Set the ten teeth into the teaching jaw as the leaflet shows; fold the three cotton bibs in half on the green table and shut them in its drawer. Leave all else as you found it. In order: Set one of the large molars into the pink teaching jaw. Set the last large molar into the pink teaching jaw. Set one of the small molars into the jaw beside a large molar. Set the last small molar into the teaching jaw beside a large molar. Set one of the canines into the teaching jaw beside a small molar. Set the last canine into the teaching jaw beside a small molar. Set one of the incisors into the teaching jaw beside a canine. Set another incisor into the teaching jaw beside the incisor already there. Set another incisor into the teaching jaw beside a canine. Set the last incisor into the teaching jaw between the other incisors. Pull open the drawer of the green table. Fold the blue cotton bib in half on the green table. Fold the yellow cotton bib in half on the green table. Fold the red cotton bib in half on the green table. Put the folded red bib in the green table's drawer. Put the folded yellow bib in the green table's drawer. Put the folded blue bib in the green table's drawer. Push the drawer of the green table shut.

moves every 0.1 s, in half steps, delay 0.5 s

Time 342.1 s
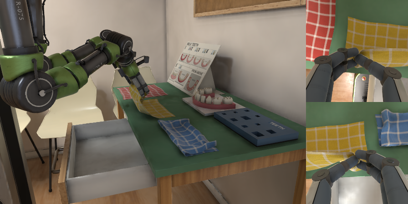C518 R487566486542590513529500404000t500493642i512505644m488505644e421537394 L472566537542590513529500404000t500505641i512494644m488494644e379536492

R509522505496500514500 L509524505496500514500
R515526506496500516500 L515526506496500516500
R521526505496500516500 L521528507496500516500
R525524506496500516500 L525524508496500516500
R527522506496500516500 L527522508496500516500
R529520508496500514500 L529520508496500516500
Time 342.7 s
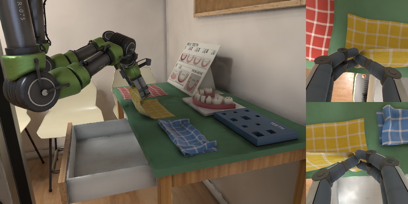C518 R488569487537592511529500404000t500493642i512505644m488505644e422537395 L472569537537592511529500404000t500505641i512494644m488494644e381536494

R529520508496500514500 L531518509496500514500
R529518508496500514500 L531516509496500514500
R531516509496500514500 L531516509496500514500
R531516507496500514500 L531516509496500514500
R533514509496500512500 L533516509496500512500
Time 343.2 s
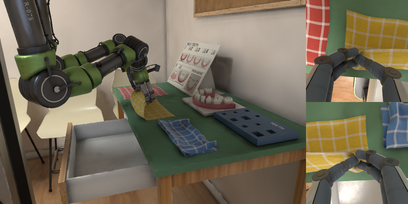C518 R493575488526596508529500404000t500493642i512505644m488505644e427537402 L478575539526596508529500404000t500505641i512494644m488494644e389537500

R533514509496500512500 L533514509496500512500
R533512509496500512500 L533512509496500512500
R533514507496500512500 L533512509496500512500
R533512507496500512500 L533512509496500512500
R531512509496500512500 L533512509496500512500
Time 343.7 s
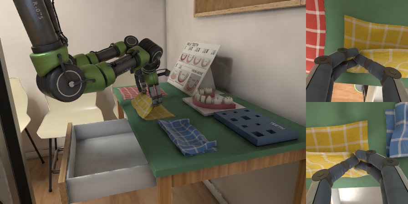C518 R500579491516599505529500404000t500493642i512505644m488505644e435536409 L485579541515599505529500404000t500505641i512494644m488494644e399537507

R529510508498502512500 L529508508497500510500
R525508506498502510500 L525506506499500508500
R518506503499500508500 L519504505499500506500
R512504502 L514504502499500504500
hold
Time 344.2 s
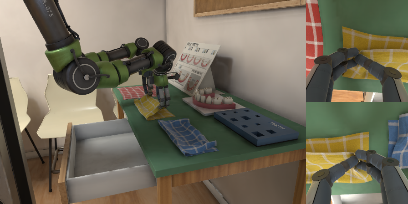C518 R507582493507600502529499404000t500493642i512505644m488505644e444533416 L492583544506600501529500404000t500505641i512494644m488495644e409535513

hold
hold
R502498498 L500498500
L502498500
Rt500508497i500494498m500494498 Lt500494497i500506497m500506497
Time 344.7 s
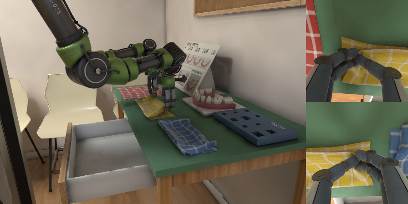C518 R512584494500600500529500404000t500493642i512505644m488505644e451529421 L497584545500600500529500404000t500505641i512494644m488495644e417532518

R500500500t500498501i500503501m500503501 Lt500504502i500497501m500497501
Rt500491503i500509502m500510502 Lt500511504i500491502m500491502
Rt500490503i500510502m500511502 Lt500512505i500490503m500490503
Rt500491503i500509502 Li500492502m500491502
R498498498i500505501m500504501 Lm500495501
R501498494i500502500 L497498504t500501500m500498500
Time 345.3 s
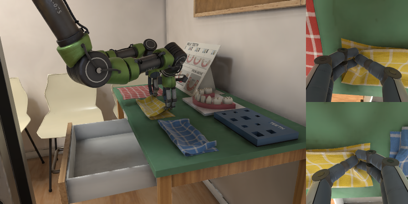C518 R512585494500600500529500404000t500493642i512506644m488505644e451529421 L498584545500600500529500404000t500505641i512494644m488494644e418532518

R502498488 L497498508t500501500
R503498482 L494498513
R503498478t500499500i500501500m500501500 L493498517t500501500i500499500m500499500
R506498477 L491498519t500501500
R506496477t500496500i500504500m500504500 L493496519t500504500i500496500m500496500
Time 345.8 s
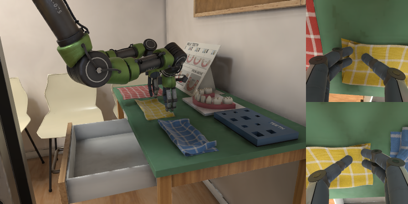C518 R512585494500600500529500404016t500483645i512516647m488516646e452529421 L498584545500600500529500404016t500517646i512484647m488484647e418532518

R505494479m500504500 L493494517
R505490483i500504500m500504500 L494490515
R502484488t500491500i500509500m500509500 L495484509t500509500i500491500m500491500
R501478494t500492500 L495478503
R498470498 L498470500
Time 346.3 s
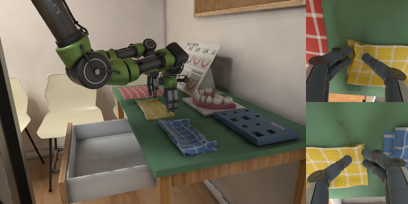C518 R513584491500600500529500404018t500482646i512517646m488517647e451530420 L497584549500600500529500404018t500518646i512483647m488483647e418532519

R498464498 L498464500
R498460498 L500460498
R498460498 L498460498
R498466498 L500466498
R500472498 L498472498
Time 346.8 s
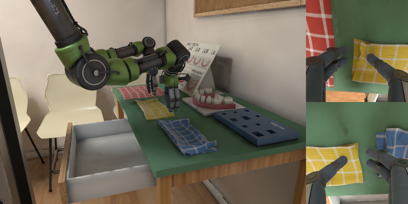C518 R515582488500600500529500404037t500472646i512526646m488526647e451530418 L496581552500600500529500404037t500528646i512474647m488474647e418531520

L498482500
L498490498
R498496500
hold
hold
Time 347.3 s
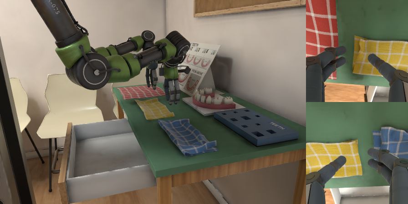C518 R514574488500600500529500404040t500471646i512528646m488528647e451530418 L496574552500600500529500404040t500529646i512472647m488472647e419531521

R498500498
B500505500
B500514500
B500525500
R495498505498500500500 B500535500
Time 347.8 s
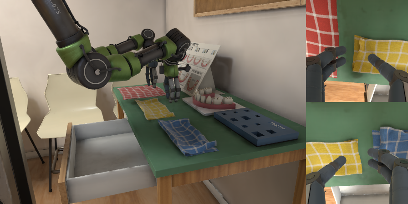C518 R515572488500600500529500404040t500471646i512528646m488528647e452530419 L496572552500600500529500404040t500529646i512472647m488472647e419531521

B500544500
B499551500
B499557500
L498498500 B499561499
B500564499
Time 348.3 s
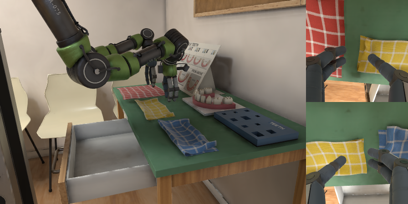C518 R513572494500600501529501404040t500471646i512528646m488528647e450530424 L494572558500600500529500404040t500529646i512472647m488472647e418531526

B500565500
B500565500
B499562500
B499558500
R499498496 B499553500
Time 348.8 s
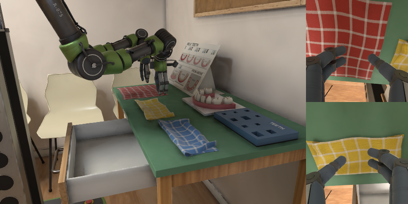C518 R504572522500600500529500404040t500471646i512528646m488528647e442530450 L485572586500600500529500404040t500529646i512472647m488472647e410531552

B500546500
B500537500
B500527500
B500517500
hold
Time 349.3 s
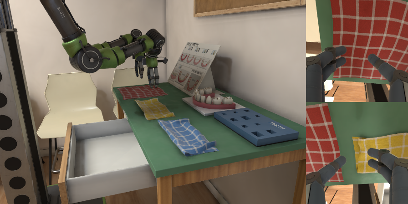C518 R494572554500600500529499404040t500471646i512528646m488528647e432530482 L476572618500600500529499404040t500529646i512472647m488472647e400531584

hold
hold
hold
hold
hold
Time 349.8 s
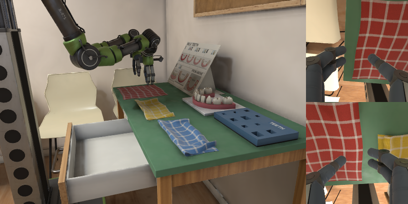C518 R490572568500600499529499404040t500471646i512528646m488528647e427530499 L471572632500600500529499404040t500529646i512472647m488472647e395531601

hold
hold
hold
R506500499 L507500497
R516502504 L516502498
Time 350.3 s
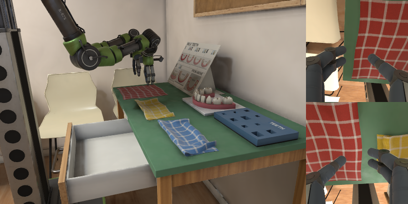C518 R490572568500600500529500404040t500471646i512528646m488528647e427530499 L471572632500600500529500404040t500529646i512472647m488472647e395531601

R529504510 L530504501
R538506514 L542506502502500500500
R552508516 L556510502
R560514517498500500500 L564514504502500500500
R562522519 L566522504
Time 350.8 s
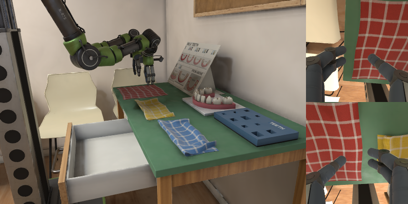C518 R491572568500600500529500404040t500471646i512528646m488528647e427530499 L472572632500600500529500404040t500529646i512472647m488472647e395531601

R558530519 L562530505502500500500
R546534515 L550534503
R537532512 L540532504
R525526508 L528526500
R519520505 L520518501
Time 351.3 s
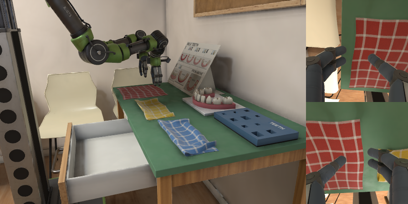C518 R500574571500600499529499404040t500471646i512528646m488528647e435525504 L482574633500600501529501404040t500529646i512472647m488472647e403527604

L510510500
hold
hold
hold
R498502498 L498500498
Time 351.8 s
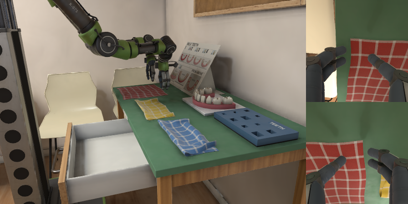C518 R511582575500600498529499404040t500471646i512528646m488528647e445518509 L494582634499600501529501404040t500529646i512472647m488472647e413521608

R500506500 L500504498
R500512500500498498500 L500510500500498500500
R502514500 L500514500
R500516500 L498516500
R500514498 L498514500
R500512498 L498512500
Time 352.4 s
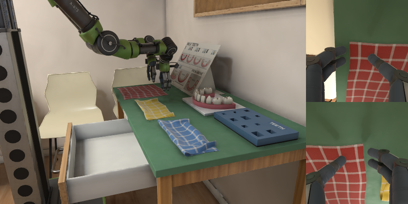C518 R512583576500600499529499404040t500471646i512528646m488528647e446517510 L495583634500600501529501404040t500529646i512472647m488472647e414520608

R500510498 L500508500
hold
hold
L498498498
hold
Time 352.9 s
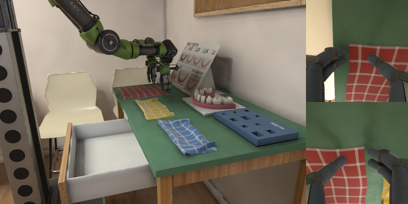C518 R512587576501600499530498405040t500471646i512528646m488528647e447516511 L495587634499600501530501405040t500529646i512472647m488472647e414520609

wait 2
R498502498 L498502498
R498506498 L498504498
R498508498 L498508498
R498508498 L498508500
R498508498 L498508498
R498508498 L498506498
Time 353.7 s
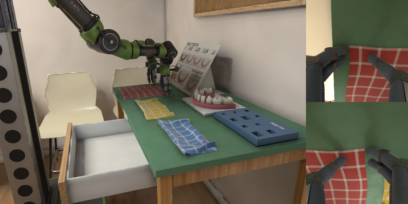C518 R512588576501600499530499405040t500471646i512528646m488528647e447515511 L495588635499600501530501405040t500529646i512472647m488472647e415520609

L498506498t500499500
hold
hold
R498506500m500499500 L498506498i500501500m500501500
Rt500504499i500497499m500496499 L499506496t500496499i500504499m500504499
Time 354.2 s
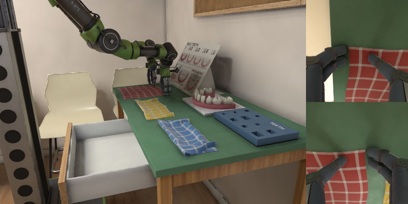C518 R512590576501600499530499405039t500471645i512528646m488528647e448515511 L495590635500600501530501405040t500529646i512472647m488472647e415519609

R498506502t500503500i500497500m500496500 Lt500497500i500504500m500504500
R498506502t500504499i500496499m500496499 L499506494t500495499i500504499m500504499
R498506502t500511497i500492498m500492498 Lt500489497i500508498m500508498
R498506502t500503501i500496500m500496500 L499506494t500496501i500504500m500504500
R498504502t500497502m500497501 L499504496t500499500i500501500m500501500
R498504500t500495502i500498502m500498502 L499504496t500492498i500506499m500506499
R498504502i500497501 L499504496t500483494i500514496m500514496
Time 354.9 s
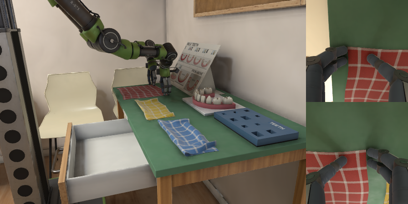C518 R512590577501600500530499405036t500473645i512526646m488525646e448514512 L495590634500600501530501405035t500527645i512475646m488475646e415519609

R497506504t500504500i500497500m500496499 L499504494t500481493i500516495m500516495
R495506505t500513496i500491496m500489496 Lt500484494i500513496m500513496
R495506505t500521492i500485494m500483493 L501500494t500490496i500509497m500509497
Rt500520492i500486494m500484494 Lt500491497i500508498m500508498
R496500501t500514495i500489497m500489497 L499498494m500508498
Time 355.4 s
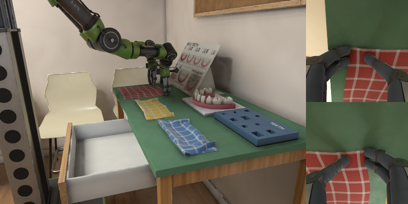C518 R512590577501600499530499405027t500477644i512521646m488520646e448514512 L495590633500600501530501405026t500522644i512479646m488479646e415519609

R496498501m500493498 L499498494
Rt500510496i500492498m500493498 L499500492t500491497i500509497m500508497
R498500502t500511496m500493498 L499500492t500490496m500508497
R498500502i500492497m500492497 Lm500509497
R498500502t500512495i500492497 L499502494i500510496
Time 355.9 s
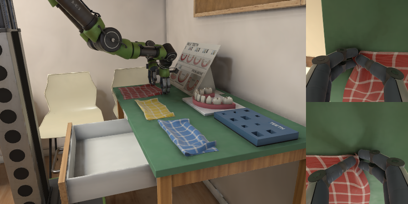C518 R512591579501600499530499405000t500491640i512509642m488507642e448514513 L496591632499600501530501405000t500506639i512493642m488493642e415519608

R496500501i500491497m500491497 L499502494t500490496m500510496
hold
Ri500490496 L499502494t500489495
Rt500512495m500490496 Li500511496
Lm500510495
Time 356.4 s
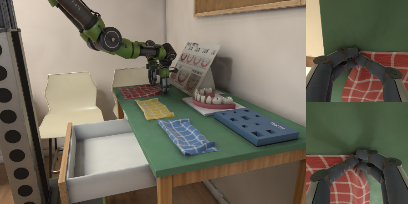C518 R512591580501600499530499405000t500492641i512507643m488505643e448513514 L496591631500600501530501405000t500506640i512494643m488494643e415520608

L499502496t500489495
Rt500513494i500490496m500489495
hold
Ri500489496 L499502496i500512495m500511495
R496494497502500498500 L497496495501500496500
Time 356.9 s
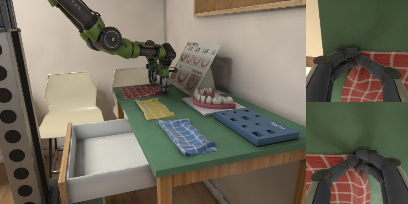C518 R511591580501600499530499405000t500493641i512507643m488506644e448513514 L496591631500600501530501405000t500505641i512493644m488494644e415520607

R494486497503500494500 L495488495501500492500
R493476495506500489500m500488495 L491476495502500488500
R491464495506500485500 L489464494504500484500t500488494
R487454494507500481500i500489495 L487454494505502481500i500512495
R485444494508500477500 L485448494506502477500
R487440494508500475500t500514493 L485442494506500475500
R487440494510500473500 L485440494508500473500
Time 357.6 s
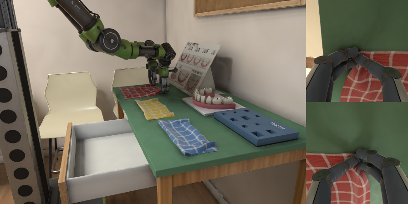C518 R511590580503600500530499405000t500493642i512507644m488506644e447515513 L496590630502600502530501405000t500505641i512494644m488494644e414521607

R488440496510500473500 L487440494508500473500
R489440494510500473500 L489440494508500473500
R491438495508500475500 L490438497508500473500
R491438495508500475500 L490438497508500473500
R492440497508500475500 L492440497508500475500m500511495
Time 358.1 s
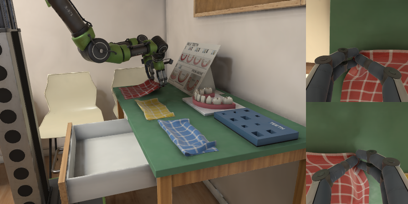C518 R509579579519598506530500405000t500493642i512506644m488505644e436524506 L494579630519598506530500405000t500505641i512494644m488494644e403528602

R494440497508500475500 L494440497508500475500
R498440498508500475500 L496440497508500477500
R498440498508500477500 L498440498508500477500
R502440500507500479500 L502440500507500479500
R504440501505500481500 L504440501507500481500
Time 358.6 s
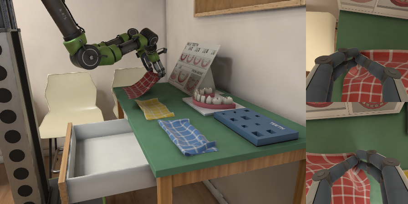C518 R507565579538592512530500405000t500493642i512506644m488505644e427529501 L492565629539591512530500404000t500505641i512495644m488494644e393532597

R508440501505500482500 L508440501505500482500
R512440502505502482500 L510440501505500482500
R514442502504502484500 L514440504504500484500
R514442502504500484500 L514442504504500484500
R512448502504500486500 L512446502504500486500
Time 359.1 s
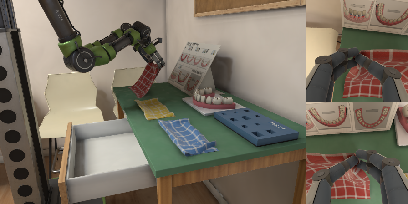C518 R508552579554583518530501405000t500493642i512506644m488505644e422532497 L492552629554583517530500404000t500505641i512495644m488495644e387534595

R510454501504500488500 L510456501504500488500
R506466501503500492500 L508464501503500492500
R504474499503500494500 L506474501503500494500
R502484498 L502484498
L500492498
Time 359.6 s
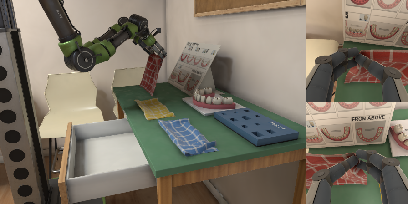C518 R511539580563575520530500405000t500493642i512506644m488505644e422532498 L495539630564575519530499404000t500505641i512495644m488495644e387534595

L498496498500500498500
hold
hold
hold
hold
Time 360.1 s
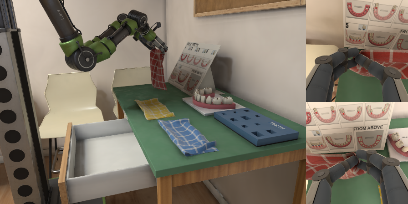C518 R512533580567571521530501405000t500493642i512506644m488505644e423531499 L497533631567571521530500404000t500505641i512495644m488495644e389534596

hold
hold
hold
hold
hold
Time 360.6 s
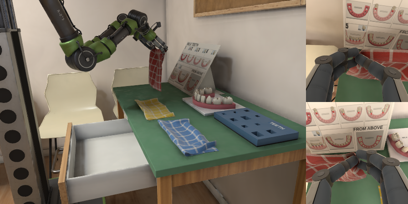C518 R512533580567571521530501404000t500493642i512506644m488505644e423531499 L497533631568571521530500404000t500505641i512495644m488495644e389534596

R494500497 L492500497
R489502494 L488502496500500502500
R481506493 L479504493
R473508490500500502500 L473506490500500502500
R465510489 L466510487500500502500
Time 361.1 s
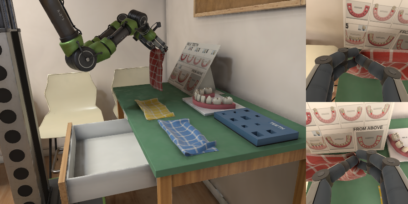C518 R512533580567571521530501404000t500493642i512506644m488505644e423531499 L497533631568571521530500404000t500505641i512495644m488495644e389534596

R460512486498500502500 L462512486499500504500
R458514486497500504500 L458514486
R456516485 L455516487499500504500
R458516486499500504500 L456516485499500504500
R456516485 L458514486499500504500
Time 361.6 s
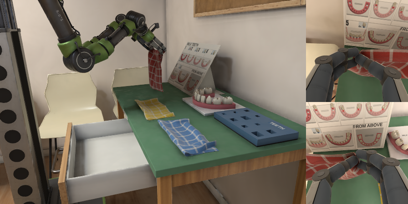C518 R509534579567572521530501404000t500493642i512506644m488505644e421532498 L493534630567571520530500404000t500505641i512495644m488495644e386534595

R458514486499500504500 L458514486499500504500
R456514485 L458514486499500504500
R458516486497500504500 L456516485499500504500
R458518486497500504500 L458516486499500504500
R458518486497500506500 L458516486499500506500
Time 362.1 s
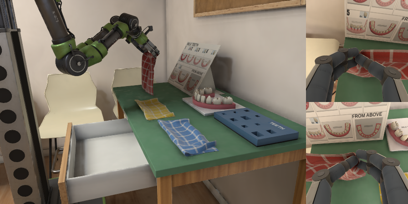C518 R500538577565573520530500405000t500493642i512506644m488505644e415534494 L484538627565573520530500404000t500505641i512495644m488495644e379536591

R458518486 L460518486499500506500
R460520486499500506500 L459520488499500506500
R460522486499500506500 L459522488497500508500
R462524486497500508500 L461522488497500508500
R463526488497500510500 L462524486497500510500
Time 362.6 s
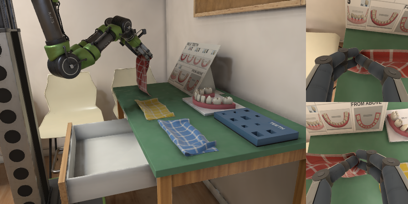C518 R491541574563575519530500405000t500493642i512506644m488505644e409536488 L475541624563575520530500404000t500505641i512495644m488495644e372537586

R465528489497500510500 L464526486499500510500m500511495
R465528489499500510500 L465528489499500510500
R465530489499500510500 L467530489497500510500
R466530487497500510500 L467532489497500510500
R467532489497500510500 L467532489497500510500
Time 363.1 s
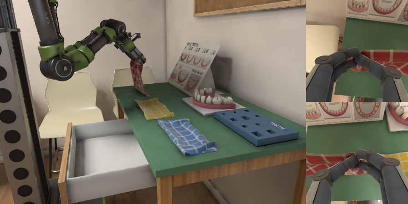C518 R482546571559578518530500405000t500493642i512506644m488505644e404537483 L466546621559579518529500404000t500505641i512495644m488495644e366537581

R469532489497500510500 L467532489497500510500
R469534489497500510500 L467532489497500510500
R469532489497500510500 L467532489499500510500
R467532489497500510500 L469532489499500510500
R469532489498500512500 L469532489497500510500
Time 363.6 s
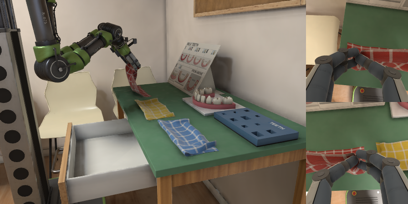C518 R475553569554583517530500405000t500493642i512506644m488505644e400537479 L460552619553583516529500404000t500505641i512495644m488495645e361537578

R471528490499500510500 L473528492497500510500
R477524492499500508500 L475524492497500508500
R481518493497500506500 L481518493499500506500
R485514494 L484512496499500506500
L490506497
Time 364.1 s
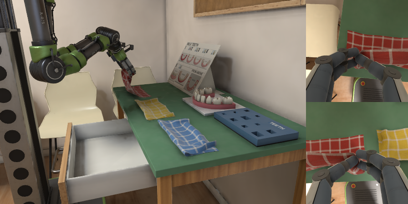C518 R468561567547587514530499405000t500493642i512506644m488505644e398537476 L452561617547587515529500404000t500505641i512495644m488495645e356536574

hold
hold
hold
hold
hold
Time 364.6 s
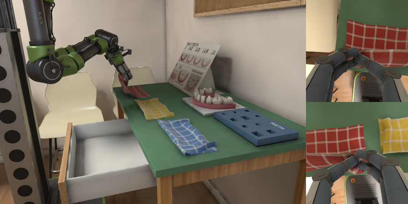C518 R464566565543590513530500405000t500493642i512506644m488505644e396537474 L448565616542590513529500404000t500505641i512495644m488495645e354536572

L498498500
L498498502
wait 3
R498504500500500502500 L500504500
R500508502499500506500 L500508500500500502500
R500514502499500510500 L502514500499500506500
R502518502498500512500 L502518502497498510500
R505524505496500514500 L507524505496498514500
R511528506496500516500 L511528506496500516500
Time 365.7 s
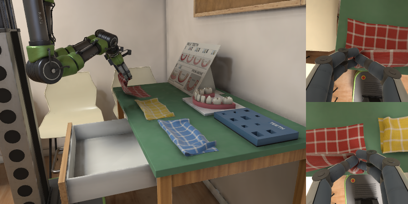C518 R463566565542590513530500405000t500493642i512506644m488505644e396537473 L447566616541590513529500404000t500505641i512495644m488495645e354536572

R517528509496500516500 L519528507496500516500
R521526507496500516500 L523526508496500516500
R525522508496500516500 L527524508496500516500
R527520508496500516500 L527520508496500514500
R529518508496500514500 L529518508496500514500
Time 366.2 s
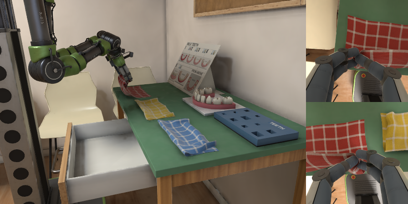C518 R463569566536593512530500405000t500493642i512506644m488505644e397537476 L448569616537592512530500405000t500505641i512495644m488495645e356536574

R531516509496500514500m500488494 L529518508496500514500
R529516508496500514500 L531518509496500514500
R531516509496500514500 L531516509496500514500
R531516509496500512500 L533514509496500514500
R531514507496500512500 L533512509496500512500
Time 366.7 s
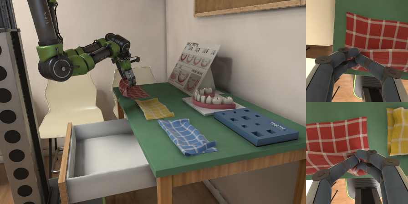C518 R468575568526596509530500405000t500493642i512506644m488505644e403537483 L452575618526596509530500405000t500505641i512495644m488495645e365537581

R531514509496500512500 L533512509496500512500
R531512509496500512500 L533512509496500512500
R533512509496500512500 L533512509496500512500
R531512509496500512500 L533512509496500512500
R529510506496500512500 L529510508497500510500
